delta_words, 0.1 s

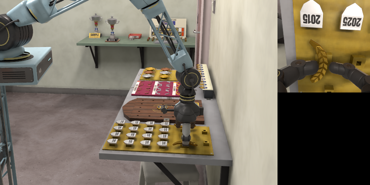R 187 630 1312, 0 100 4, 11 -4 99, 19, tips 0 -22 157, 30 124 157, 0 20 160, -30 124 157. Base. Camera 651, 0 30 95, 100 0 0

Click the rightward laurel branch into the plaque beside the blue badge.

R left 2 up 1 away 1 ccw 2 close 2t500503500i500499501m500499500r500499501 B500500500
